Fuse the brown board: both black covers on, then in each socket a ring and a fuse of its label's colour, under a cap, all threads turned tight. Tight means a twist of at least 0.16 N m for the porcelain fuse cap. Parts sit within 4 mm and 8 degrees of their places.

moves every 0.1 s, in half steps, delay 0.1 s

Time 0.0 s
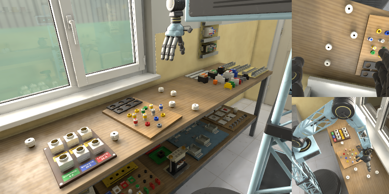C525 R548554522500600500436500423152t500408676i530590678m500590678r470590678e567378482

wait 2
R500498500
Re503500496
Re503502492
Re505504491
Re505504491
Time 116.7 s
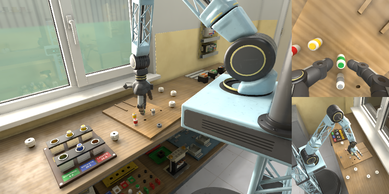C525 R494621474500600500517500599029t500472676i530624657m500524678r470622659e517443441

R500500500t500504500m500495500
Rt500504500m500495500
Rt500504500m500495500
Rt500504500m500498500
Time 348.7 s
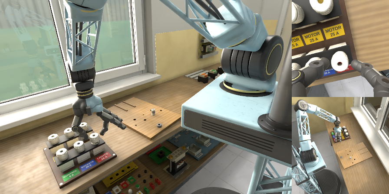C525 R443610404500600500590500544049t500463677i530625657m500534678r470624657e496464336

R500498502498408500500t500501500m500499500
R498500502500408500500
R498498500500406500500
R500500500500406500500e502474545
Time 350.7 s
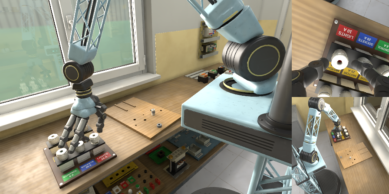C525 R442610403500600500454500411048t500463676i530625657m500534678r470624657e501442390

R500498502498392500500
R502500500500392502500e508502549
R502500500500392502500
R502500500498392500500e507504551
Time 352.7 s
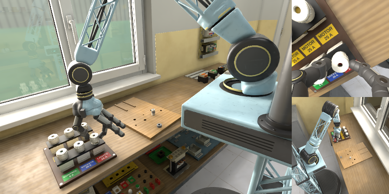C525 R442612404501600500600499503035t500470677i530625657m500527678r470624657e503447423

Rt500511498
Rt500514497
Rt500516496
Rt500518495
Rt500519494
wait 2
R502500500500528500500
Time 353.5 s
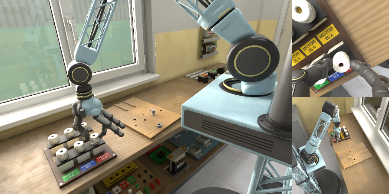C525 R442612404500600500600500503033t500473677i530625657m500529678r470624657e503447423

R502500498500558500500
R502500498500584500500
R500500498500602500500
R501500496500610498500
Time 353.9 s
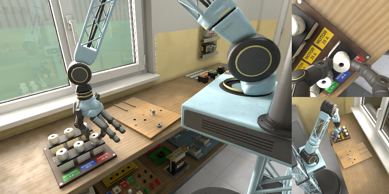C525 R442612404500600500594500466033t500473677i530625657m500530678r470624657e503445418

R501500496500612498500e491492434
R499500496502612498500
R499500494502610500500
R499500494500610500500
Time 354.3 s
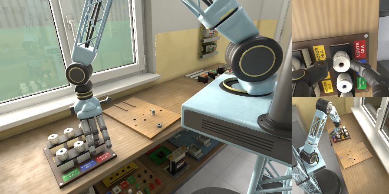C525 R442612404500600500540500408032t500474677i530625657m500529678r470624657e501444406

R499500496500612500500
R497500496500612500500t500500499
R497500494502610500500t500499498
R497500496502610498500t500501497e491506434
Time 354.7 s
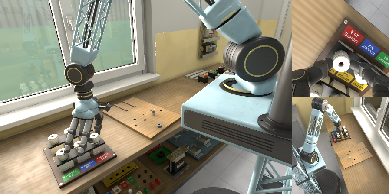C525 R442612404500600499460499408032t500472677i530625657m500528678r470624657e500443395

R498502500500612498500t500507496
R500500502500612500500t500513496e494508441
R502500500500610500500t500519495
R502500498502610500500
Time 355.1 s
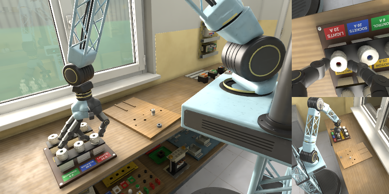C525 R441612404500600499405500467032t500467676i530625657m500523676r470624657e498445383

R500500500502610500500
R498500498500608500500t500508501e494516437
R496500497500604500500t500511501
R496500497500604500500t500515500
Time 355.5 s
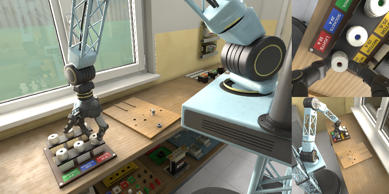C525 R442612404500600499412500547032t500469676i530625657m500525677r470624657e497447371

R496502497502604500500t500519497
R496502499502602500500t500521494
R494504501502600500500t500522491e494530441
R494504503502600500500
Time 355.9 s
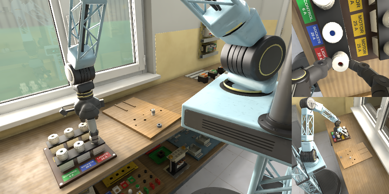C525 R443612403501600499469501595031t500472678i530625657m500526677r470624657e497451359

R496502503502598500500
R495502505502596500500e494530451
R497502506502592500500
R497502506502592500500e496532455
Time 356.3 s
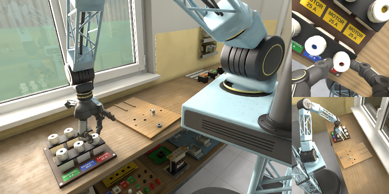C525 R442612403501600499548500587031t500474677i530625657m500528677r470624657e496459345

R499502506500592500500
R499502506500592502500e495532459
R501502506500590500500
R501502504502588500500t500497499
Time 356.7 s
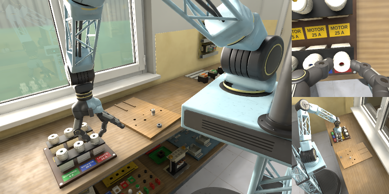C525 R442612403500600499589500545031t500475676i530625657m500529677r470624657e495464338

R501502504500586500500t500496499e499532466
R502502502500574500500t500495498
R498502502500558500500
R498500502500532500500t500501498
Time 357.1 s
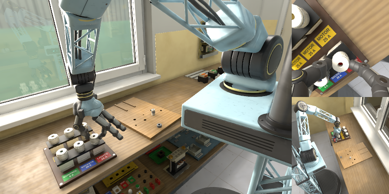C525 R443612403500600499599500484033t500470676i530625657m500526677r470624657e495470331

Rt500505500
Rt500508501
Rt500511502
Rt500508501m500489497
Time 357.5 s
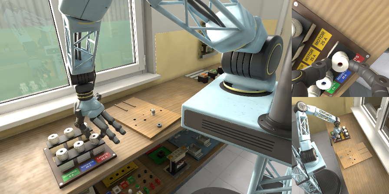C525 R443612403500600499595499470032t500471675i530625657m500526677r470624657e495471329

Rt500501499m500496499
R500504500500496500500t500497498m500499500
R500502500m500499499
R500500500500494500500t500497499m500499499
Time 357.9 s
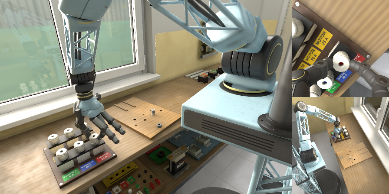C525 R442612403500600500596500471033t500472676i530625657m500528678r470624657e495471330

R500498500500472500500t500497499m500499499
R500494500500446500500t500496499m500501499e502482516
R500490502500428500500t500496500m500502500
R500490502500418500500t500497500m500502499
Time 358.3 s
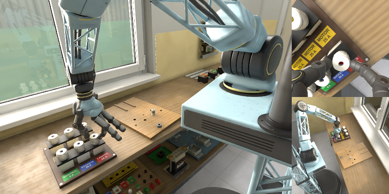C525 R442611403500600500600500491038t500469675i530625657m500530677r470624657e495469331

R500494502500412500500e505468535
R502498502500410500500m500501500
R500500500500408500500t500498501m500502501
R500498500500408500500e503470541
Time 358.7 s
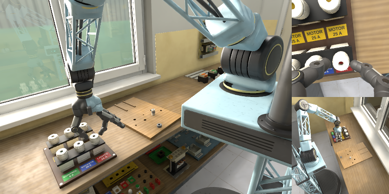C525 R442610403500600500585500552042t500466675i530625657m500532677r470624657e496462339

R502498502500408500500
R500500500500406500500t500499500
R500500502500406500500m500501500e502474547
R500500502500406500500
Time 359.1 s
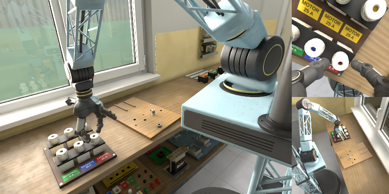C525 R442610403500600500532500595046t500464676i530625657m500533678r470624657e497455349

R500500498500404500500
R500498500498402500500e503476551
R500498500498402500500
R500500498500400500500
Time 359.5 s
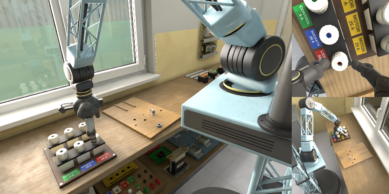C525 R442610404500600500461500592047t500464676i530625657m500534678r470624657e497450359

R500500500500396500500
R500498500498396500500e505482555
R500500500498396500500
R500500498500396500500
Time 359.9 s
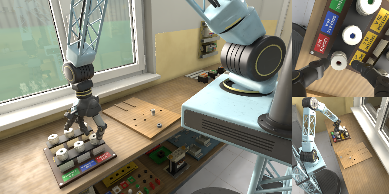C525 R441610404500600500408500539047t500464676i530625657m500534678r470624657e498446371

R500500500500394500500
R502500500498394500500
R500500500498396500500e505492553
R502498500498396502500
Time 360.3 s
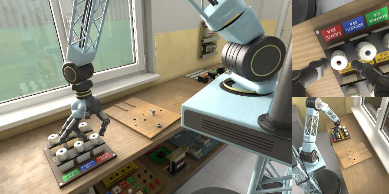C525 R441610403500600500408500462047t500464676i530625657m500534678r470624657e499443383

R502498498498396502500
R502500502500396500500e506496549
R500500500500394500500
R500500498500394500500
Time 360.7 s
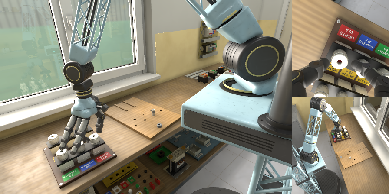C525 R442610404500600500461500408047t500464676i530625657m500534678r470624657e501442394

R502500502498396500500e506502549
R502500502498396500500
R500500498498396502500
R500502500498396502500
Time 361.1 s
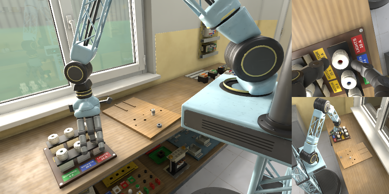C525 R442610403500600500539500408047t500464676i530625657m500534678r470624657e502443404

R502506502500396500500
R500510502500406500500e498514544
R500510500498426502500e497512534
R500508500498454502500e497508522
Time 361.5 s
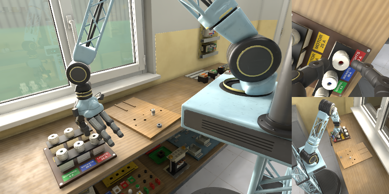C525 R442611404500600500591500459047t500464676i530625657m500534678r470624657e503445416

R500504498500482500500e499504510
hold
hold
hold
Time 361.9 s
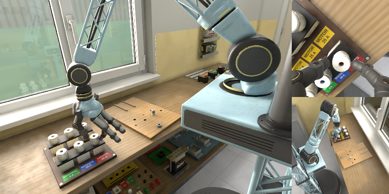C525 R442612403500600500598500479047t500464676i530625657m500534678r470624657e502446419

R502500502500500500500t500509500m500493502
Rm500484496
R500500500m500484496
Rm500484495
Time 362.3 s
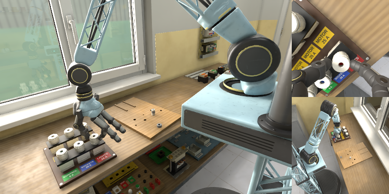C525 R442612404500600500598500479035t500470676i530625657m500528678r470624657e502446419

Rt500505500m500484495
Rt500507500
Rt500509499
Rt500511499
Rt500512497
Rt500513496
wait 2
R502500500500528500500
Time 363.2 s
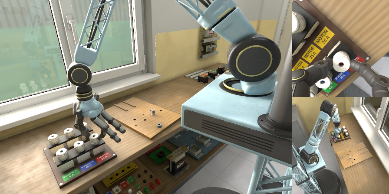C525 R442612404500600500598500479032t500473677i530625657m500529678r470624657e502446419

R502500500500558500500
R502500498500584500500
R502500498500600498500
R500500498500608498500e492494440
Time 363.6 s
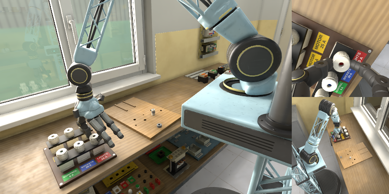C525 R442612404499600500583500445032t500473677i530625657m500529678r470624657e502445414

R500500498500610498500
R500500498500610500500
R498500498500608500500
R498500498500608498500
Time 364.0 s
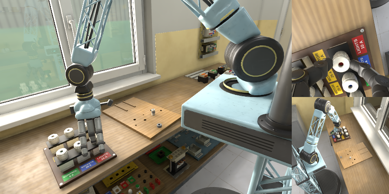C525 R442612404500600500518500402032t500473677i530625657m500528678r470624657e500444402

R497500496500610498500e492502438
R496500497500610500500
R496500497502610500500t500501499
R496500499502608500500t500502498
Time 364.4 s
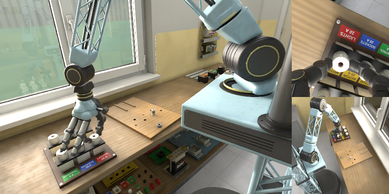C525 R442612404500600500441500419032t500472677i530625657m500527678r470624657e499444391

R496500499500608500500t500504497
R498500500500610500500t500509496e494510441
R500500500500608500500t500514495
R500500500502608500500t500519495
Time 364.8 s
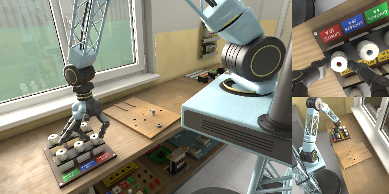C525 R442613404500600499401500488032t500468676i530625657m500524677r470624657e498446379

R500500500502608500500e496516439
R500500500500606500500
R498500500500604500500t500506500e494520441
R496500501500602500500t500508500
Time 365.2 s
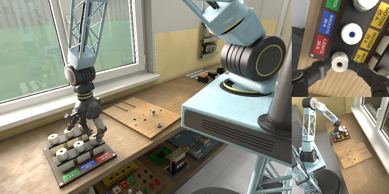C525 R442613404500600500422500563031t500471676i530625657m500525677r470624657e497449367

R496500499502598500500t500511499
R498500500502598500500t500516497e498526443
R498502500502598500500t500519495
R496502501502598500500t500521492
